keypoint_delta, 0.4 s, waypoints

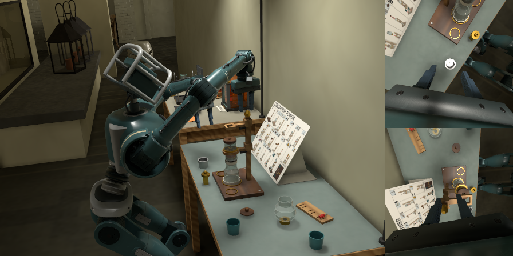R 189 517 1585, 1 100 -3, -95 0 -30, 36. L 17 668 1838, 11 97 -20, -87 0 -49, 60. Base. Camera 897, -2 35 94, 100 7 0

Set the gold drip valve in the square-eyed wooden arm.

R470529408502499511524499471 L495529457462500534482501460 B500500500
